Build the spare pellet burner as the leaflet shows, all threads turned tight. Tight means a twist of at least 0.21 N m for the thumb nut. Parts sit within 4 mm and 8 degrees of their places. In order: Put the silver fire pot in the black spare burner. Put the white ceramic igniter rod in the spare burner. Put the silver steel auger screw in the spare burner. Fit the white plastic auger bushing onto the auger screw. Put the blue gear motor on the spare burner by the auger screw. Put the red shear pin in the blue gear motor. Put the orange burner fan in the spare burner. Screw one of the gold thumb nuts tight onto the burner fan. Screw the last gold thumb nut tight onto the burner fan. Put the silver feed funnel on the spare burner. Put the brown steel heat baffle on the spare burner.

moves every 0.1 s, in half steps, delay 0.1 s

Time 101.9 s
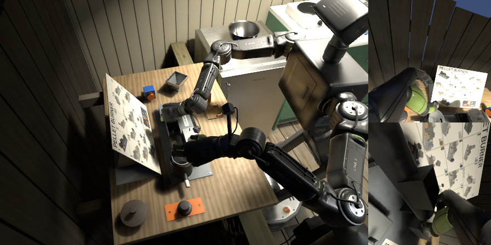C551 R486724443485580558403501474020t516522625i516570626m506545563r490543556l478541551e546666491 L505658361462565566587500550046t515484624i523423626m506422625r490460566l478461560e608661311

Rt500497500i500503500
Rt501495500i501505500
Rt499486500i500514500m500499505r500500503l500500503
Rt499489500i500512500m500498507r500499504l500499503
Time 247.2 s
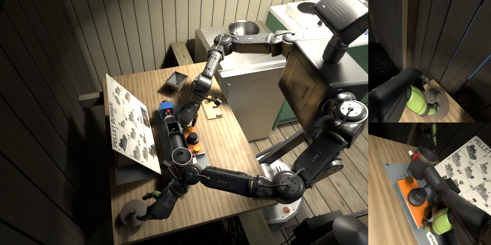C551 R510731432502600501431502428017t515525624i515569626m507544574r490540566l478539559e554676521 L468715330426565515519500598035t515488624i515419625m506456574r490460566l479461560e584679333

hold
hold
R502498498500484500500
R505498494500470500500
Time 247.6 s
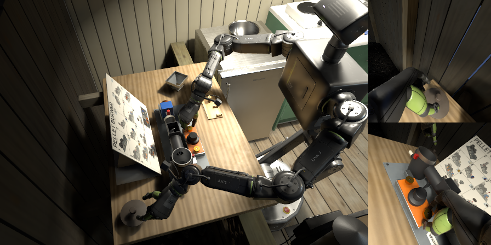C551 R510731432502600502436502423017t515525624i515569626m507544574r490540566l478539559e554675521 L468715330426565515519500598035t515488624i515419625m506456574r490460566l479461560e584679333

R503498494500476500500
R502498498
hold
hold
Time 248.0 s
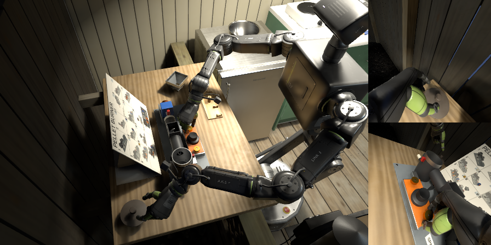C551 R511731431502600502442502418017t515525624i515569626m507544574r490540566l478539559e554675521 L468715330426565515519500598035t515488624i515419625m506456574r490460566l479461560e584679333

Rt500505500i500494500
hold
Rt500505500i500494500
Rt500507498i501493498
Rt502521493i504479492m500500497r500500498l501501498
Rt503533486i506468485r500500497
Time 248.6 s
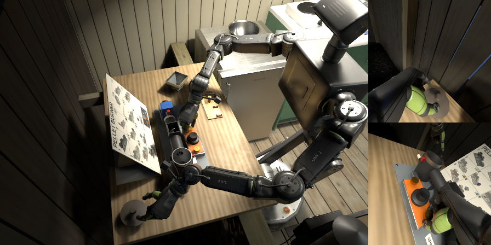C551 R510731432502600502442503419010t515529624i516564625m507544572r490540563l479540557e554675521 L468715330426565515519500598035t515488624i515419625m506456574r490460566l479461560e584679333

Rt504537483i506465482m500500497l501501497
Ri506465483m500500497r500500497
R502496500500502500500t504536484m500500497r500500497l500500498
R502496500500514500500i506465482m500500497l500500498
R502496502500528500500m500500497r500500497l500500498
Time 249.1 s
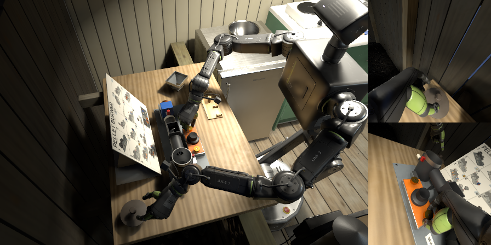C551 R511731432502600502436503423010t514529624i516564625m507544568r490540560l479540555e554675521 L468715330426565515519500598035t515488624i515419625m506456574r490460566l479461560e584679333

R500496502500536500500
R500496504500536502500t506536484m500500497r500501497l500501498
R497496506500534502500
R497496508500530500500t510536484i506465483m500500497l500501498
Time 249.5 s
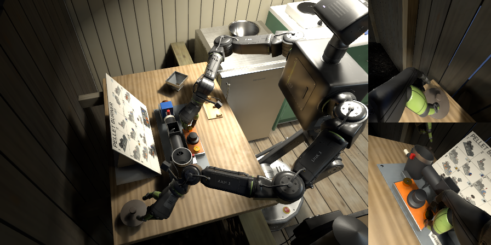C551 R511731431502600500419502441009t510529624i517564625m507544565r490541558l478541552e554677520 L468715330426565515519500598035t515488624i515419625m506456574r490460566l479461560e584679333

R495496508500520500500
Rm500501498r500501499l500501499
Rt513536483
hold
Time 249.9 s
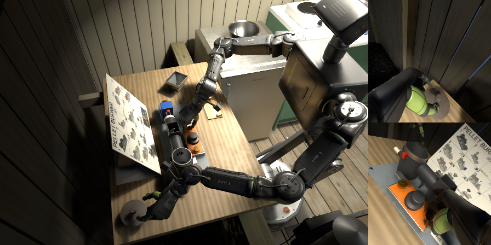C551 R511731431502600500416502445010t510529624i516563625m507545563r490542557l478542551e554678519 L468715330426565515519500598035t515488624i515419625m506456574r490460566l479461560e584679333

R497496508502504500500t514537483i506466483r499501499
R497496510502510500500
R497496510502518500500
R497498510502522500500e497500492
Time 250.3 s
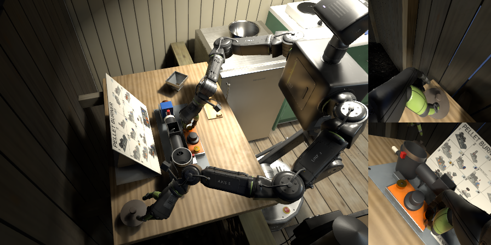C551 R510731431503600500413502451010t511528624i516563625m507545563r490542556l478542551e554678518 L468715330426565515519500598035t515488624i515419625m506456574r490460566l479461560e584679333

R497498512502522500500e497500492
Re497498494
R497498510502506500500t514537483i506467484r500501500
hold
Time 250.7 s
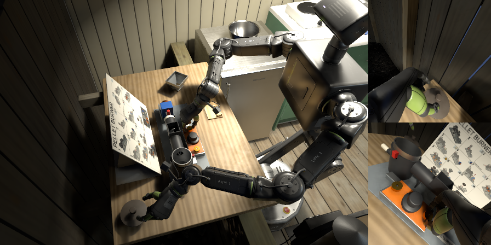C551 R510731431503600500409502459011t512528624i516563625m507545563r490542556l478542551e553678517 L468715330426565515519500598035t515488624i515419625m506456574r490460566l479461560e584679333

hold
R502498502500500500500
hold
hold
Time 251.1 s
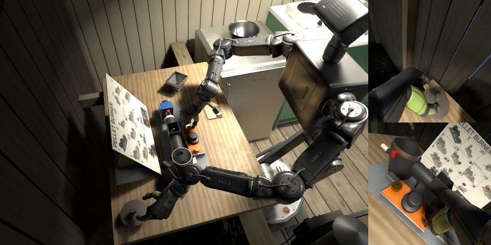C551 R510731431503600500409502458009t520530624i515563625m507545563r490543556l478542551e553678517 L467715330426565515519500598035t515488624i515419625m506456574r490460566l479461560e584679333

hold
Rt503535484
Rt492524489i507466483
Rt493504500
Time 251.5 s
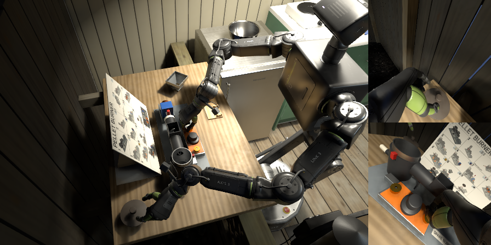C551 R509732430502600500409502459000t526559612i516556623m507545563r490543556l478542551e553678516 L467716329426565515519499598035t515488624i515419625m506456574r490460566l479461560e584679333

Rt495503500i506470484
R511496513t494498502i505476488m500500501r500500501l500499501
R508498517502502500500t491480508i501495498m500499505r500498504l500500503
Rt491465510i499514502m499499510r500498508l501498507
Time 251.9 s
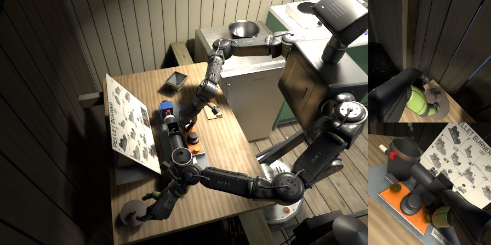C551 R509731431502600499409501459000t525557614i516558624m507544564r490542557l478541552e553678517 L467716329426565515519499598035t515488624i515419625m506456574r490460566l479461560e584679332

Rt490461509i498519502m499499506r500499504l501499504
Rt489459508i498519501m500500503r500500502
Rt489460506i499509500m500500502r500500502l500500502
Rt490463504i500502500l500500502
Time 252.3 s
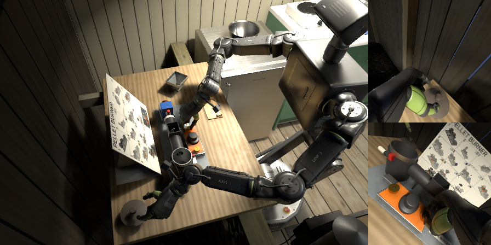C551 R509729432501600499408500460015t518531620i514577626m506543571r490541563l478540557e553677517 L468715330425565515519500598035t515488624i515419625m506456574r490460566l479461560e584679333

Rt491466503i501498500m500500503
Rt500500501i501498499r500500502l500499501
Rt503514501
R504490502t504517501r500499501
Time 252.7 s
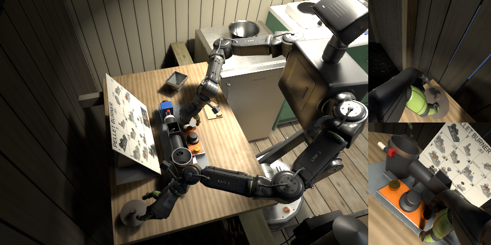C551 R510731433502600500408502460032t513512624i515575625m506543574r490541566l478539559e553678517 L468715330426565515519500598035t515488624i515419625m506456574r490460566l479461560e584679333

R504482502l501500501
R504462502
R506438503
R506418503
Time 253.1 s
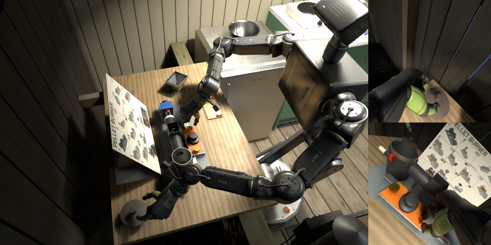C551 R510724433502600500408502460026t514518624i515575625m506543574r490540566l479539560e553675518 L468715330426565515519500598035t515488624i515419625m506456574r490460566l479461560e584679333

R506408503
R506420503e490456497
R504444502
R504470502
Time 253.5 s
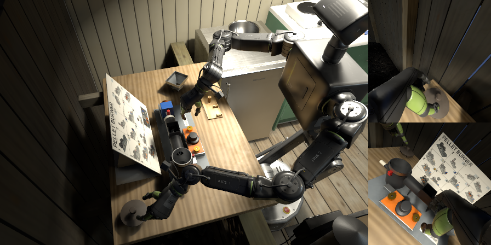C551 R511708433502600500409502460026t514518624i515575625m506543574r490540566l479539560e551667518 L468715330426565515519500598035t515488624i515419625m506456574r490460566l479461560e584679333

hold
hold
hold
Rt500497500i500505500m500501502
Rt500482501i500521498m499507517r500500507l500500502
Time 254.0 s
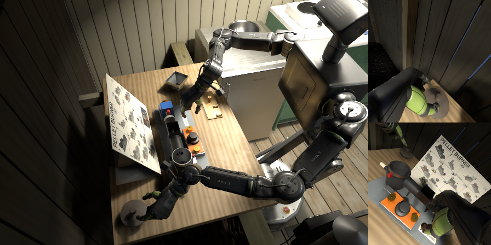C551 R511707433502600500408502460027t514518624i515576625m506543574r490540566l479539560e551666518 L468715330426565515519500598035t515488624i515419625m506456574r490460566l479461560e584679333

Rt500465496i503536493m497534538r498513533l500501521
Rt500455485i505542486m497564536r494554548l496526543
Rt500463482i505534484m499576516r495585531l490567535
Rt499479486i504520488m501552499r498572508l490580506
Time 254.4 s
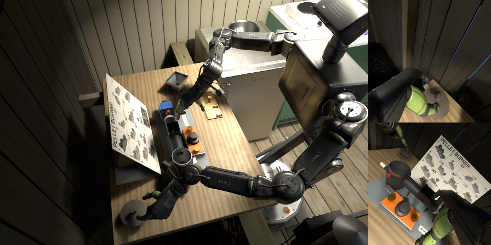C551 R511707433502600500409502460096t515472614i519621613m503602616r485587616l475564604e551666518 L468715330426565515519500598035t515488624i515419625m506456574r490460566l479461560e584679333

Rt501492493i502509494m501524494r503538492l493557485
Rt501497497m500510496r503516492l500523484
Rt501501501i500498502m500502501r502503500l502502498
R501492510498504500500t500509508i500488510m500491509r500491508l503489510
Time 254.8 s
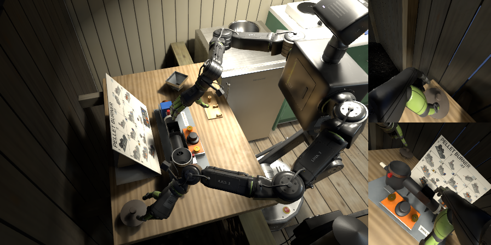C551 R511707433502600500409502460096t515464607i521629608m504628610r488629606l470620590e551666518 L468715330426565515519500598035t515488624i515419625m506456574r490460566l479461560e584679333

R500486522494508499500t500512509i500488510m500488509l502488510
R498478544486514501500t500512508i500487509m500487509r500488509l501493506
R495474570478520502500t500508505i500487508m500488507r500489507l500496503
R491474594474526503500t500505503i500494504m500496503r500495503
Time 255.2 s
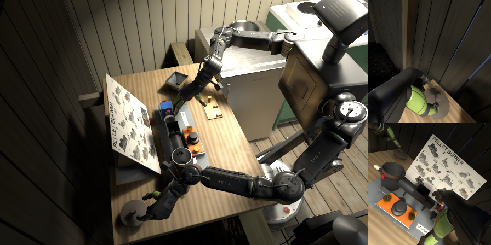C551 R510703441501600491405498469096t515478617i521614619m504613621r488614618l472608600e555667527 L468715330426565515519500598035t515488624i515419625m506456574r490460566l479461560e584679333

R489480609470528503500t500504502i500495503m500495503r500495502l500499501
R491490616470528501500t500504502i500497501r500498501e579500600
R491496618470530501500t500504502i500495502
R489498615472530501500t500497499i500499501
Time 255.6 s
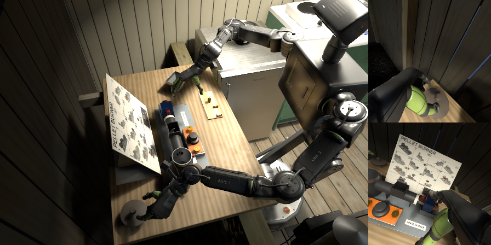C551 R506700468494594467400492494096t515483621i521607623m504609624r488609620l472606601e571667549 L468715330426565515519500598035t515488624i515419625m506456574r490460566l479461560e584679333

R491500616472528501500t500504501i500499500m500498500
R491500616470528503500t500516504i500493502m500495501
R491500616470530503500t500504501i500499500m499500500
R491502616472530501500t500505501i500497501m500499500
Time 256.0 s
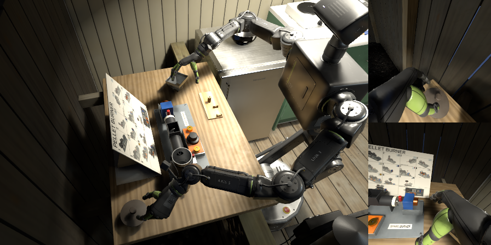C551 R503701489486586451401492515096t515492623i521603624m504605625r488609620l472606601e591665563 L468715330426565515519500598035t515488624i515419625m506456574r490460566l479461560e584679333

R491502614472528501500t500493499i500504499m500503500
R491512610472528503500i500503499
R492524604472528503500m500502500
R493538590474526501500
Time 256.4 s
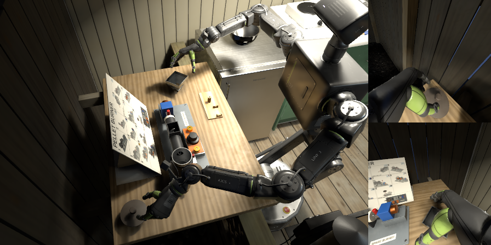C551 R500704515471572437408497538096t515485622i521607623m504608625r488609620l472606601e605660568 L468715330426565515519500598035t515488624i515419625m506456574r490460566l479461560e584679333

R495548574478524502500
R497544552484518500500
R499532530488512501500
R501514512
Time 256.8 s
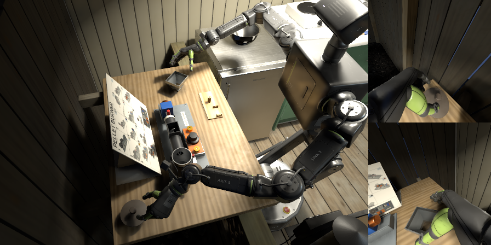C551 R499712525464565433413501549096t515485622i521608623m504609624r488609620l472606601e607659569 L468715330426565515519500598035t515488624i515419625m506456574r490460566l479461560e584679333

R502504502
hold
hold
hold
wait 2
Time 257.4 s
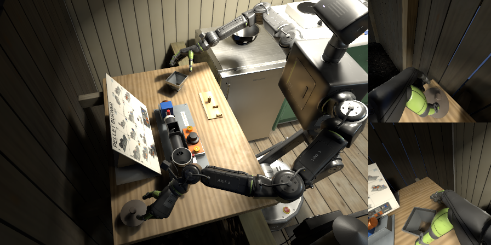C551 R499713525463564433413501549096t515485622i521608623m504609624r488609620l472606601e607659569 L468715330426565515519500598035t515488624i515419625m506456574r490460566l479461560e584679333

R503496494
R503496492
R503496494
hold
hold
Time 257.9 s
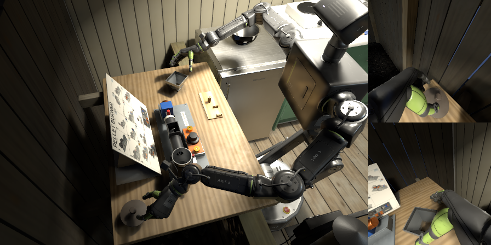C551 R499713524463564433413501549096t515485622i521608623m504609624r488609620l472606601e607659569 L468715330426565515519500598035t515488624i515419625m506456574r490460566l479461560e584679333

R499506492
R495518485500502500500
R490534477
R485544470
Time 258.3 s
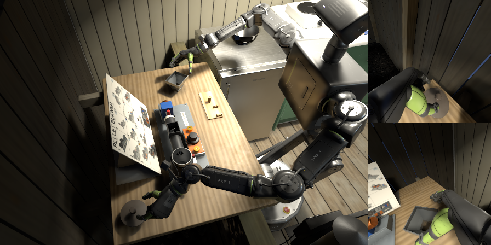C551 R497717522463564433413501550096t515485622i521608623m504609624r488609620l472606601e604662568 L468715330426565515519500598035t515488624i515419625m506456574r490460566l479461560e584679333

R485542468
R488534475
R494522483
R497512488
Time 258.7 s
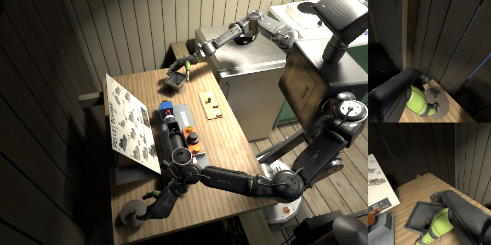C551 R494725517463564433413502550096t515485622i521608623m504609624r488609620l472606601e600669566 L467715330426565515519500598035t515488624i515419625m506456574r490460566l479461560e584679333

hold
hold
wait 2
Rt500507502i500496502m500493501r500494501l500494503
Rt500513502i500490502m500487501r500488501l501490506
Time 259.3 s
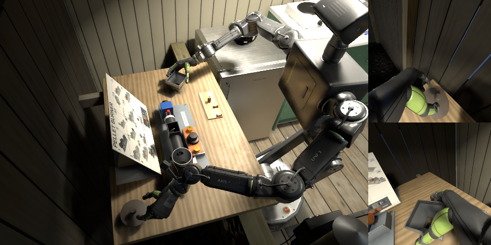C551 R494726516463564433413502550096t515489623i521606624m504605625r488606621l472603603e599670565 L468715330426565515519500598035t515488624i515419625m506456574r490460566l479461560e584679333

Ri500489502
Rt500506501i500490501m500489500r500489500l500497502
Rt500499500i500495500m500500499r500495500l500499501
Rt500508501i500498500m500499500r500496500l500496502
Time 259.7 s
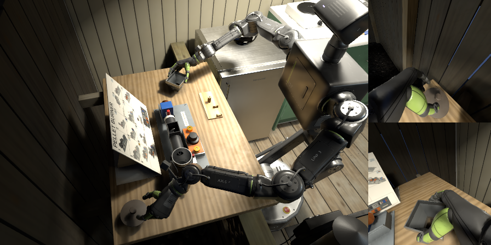C551 R494726516463564433413501550086t515494624i521595625m504596625r488594621l472598606e599670565 L468715330426565515519500598035t515488624i515419625m506456574r490460566l479461560e584679333

Rt501521501i500494501m500498500
Rt501532500i499488501m500493500
Rt501532499i499484501m500490500r500499500l501499500
R502490496t500531499i499482501m500488500r500495500l501498501
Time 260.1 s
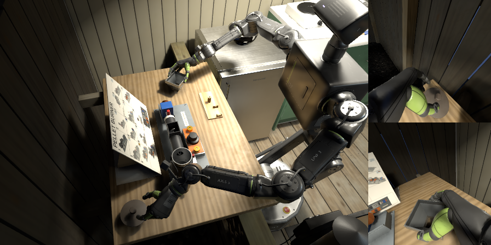C551 R494726516463564433413501550082t516499625i521597625m504597625r488593621l471595607e599670565 L468715330426565515519500598035t515488624i515419625m506456574r490460566l479461560e584679333

R503480494
R502456484500496500500r500495500l502499500e494478501
R501436468500492500500r500495500
R501416452500490502500
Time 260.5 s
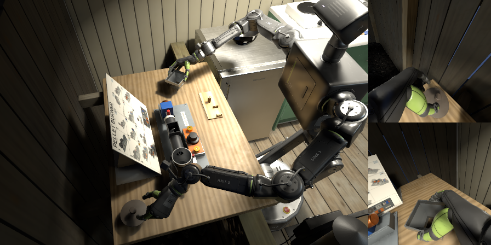C551 R493716512465564432412502547082t515499625i521596625m503597625r487592621l472594607e599666566 L468715330426565515519500598035t515488624i515419625m506456574r490460566l479461560e584679333

R502408440500486500500
R498402436500484500500
R498402434500484500500
R498404434500484500500
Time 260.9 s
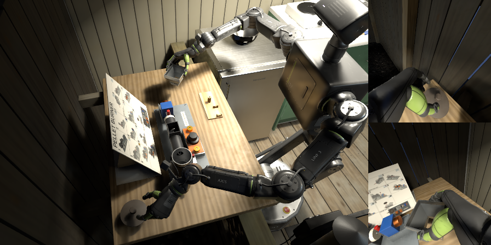C551 R493699500472565429408502538082t515499625i521596625m503597625r487592621l472594607e595663565 L468715330426565515519500598035t515488624i515419625m506456574r490460566l479461560e584679333

R499406430500484502500
R497424423500482502500
R496442415500480500500
R495466403500476500500t499531499l501500500e433504461
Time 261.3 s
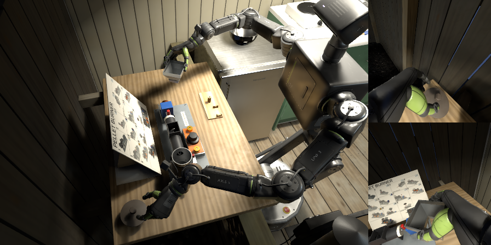C551 R493683483482564426403502525082t515499625i521596625m503597625r487592621l472594607e586664560 L468715330426565515519500598035t515488624i515419625m506456574r490460566l479461560e584679333

R497486391500474500500e434506457
R497496387500474500500e431508449
R495498387500474500500
R495504389498474502500
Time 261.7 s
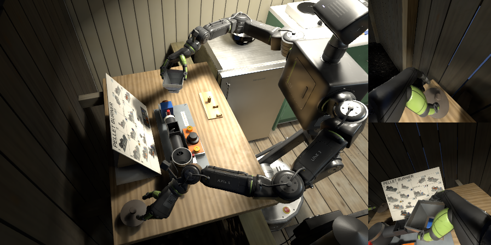C551 R492681460497565424400502506082t514499625i521596625m503597625r487592621l472594607e571665549 L467715330426565515519500598035t515488624i515419625m506456574r490460566l479461560e584679333

R497512389498474502500
R496524393500476500500
R496534395500476500500
R498540401500478500500
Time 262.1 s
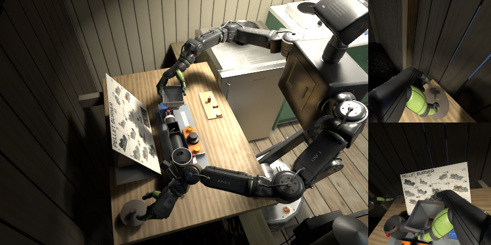C551 R492687436512564424401502487082t514499625i521596625m503597625r487592621l472594607e560670534 L468715330426565515519500598035t515488624i515419625m506456574r490460566l479461560e584679333

R497536409500480502500e461518426
R498524434500484502500
R500514460500490502500
R502506484
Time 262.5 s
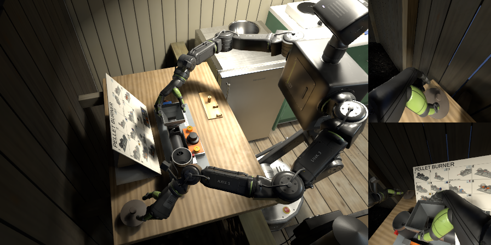C551 R491694420521564426403502474082t514499625i521596625m503597625r487592621l472594607e554673522 L467715330426565515519500598035t515488624i515419625m506456574r490460566l479461560e584679333

hold
R504496502i500482502m501489500r501494501l500501500
hold
hold
